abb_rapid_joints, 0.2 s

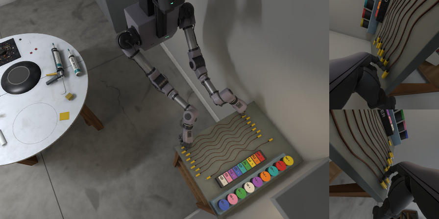R joints 43 -16 44 -57 -63 23, 697 -216 15, -4 -54 -84, 98 -16 5, 45, tips 15 6 121, 24 87 123, 5 44 74, -11 40 66, -27 37 60. L joints 45 -9 44 -47 -56 13, 719 284 15, 1 55 -84, -100 -7 -5, 45, tips 15 -6 122, 24 -87 123, 5 -43 74, -11 -40 67, -27 -37 60. Torso joints 513. Base. Camera 897 -479 1367, -33 20 -92, 54 84 -1
T_ROB_R: MoveAbsJ [43.4,-15.8,43.8,-56.5,-62.5,22.7], vmax, fine, tool0;
T_ROB_R: g_MoveTo 44.9;
T_ROB_R: Set_thumb [15.2,5.5,121.4];
T_ROB_R: Set_index [24.2,87.2,122.9];
T_ROB_R: Set_middle [5.0,43.5,74.2];
T_ROB_R: Set_ring [-11.3,39.6,66.1];
T_ROB_R: Set_little [-27.0,37.4,59.6];
T_ROB_L: MoveAbsJ [44.6,-8.5,44.4,-46.6,-56.2,12.6], vmax, fine, tool0;
T_ROB_L: g_MoveTo 44.6;
T_ROB_L: Set_thumb [15.4,-5.8,122.2];
T_ROB_L: Set_index [24.3,-87.4,122.9];
T_ROB_L: Set_middle [5.0,-43.4,74.2];
T_ROB_L: Set_ring [-11.3,-40.2,66.7];
T_ROB_L: Set_little [-27.0,-37.4,59.6];
Set_torso [512.9];
Set_base [0.0,0.0,0.0];

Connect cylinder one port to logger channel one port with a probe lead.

T_ROB_R: MoveAbsJ [43.1,-15.7,43.7,-56.6,-62.3,23.0], vmax, fine, tool0;
T_ROB_R: g_MoveTo 45.1;
T_ROB_R: Set_thumb [15.2,4.7,121.8];
T_ROB_R: Set_index [24.2,87.5,122.9];
T_ROB_R: Set_middle [5.0,43.5,74.0];
T_ROB_R: Set_ring [-11.2,39.7,66.0];
T_ROB_R: Set_little [-26.7,37.5,59.6];
T_ROB_L: MoveAbsJ [44.5,-8.5,44.1,-46.7,-55.8,12.9], vmax, fine, tool0;
T_ROB_L: g_MoveTo 44.7;
T_ROB_L: Set_thumb [15.4,-5.7,122.1];
T_ROB_L: Set_middle [5.0,-43.4,74.0];
T_ROB_L: Set_little [-26.7,-37.5,59.6];
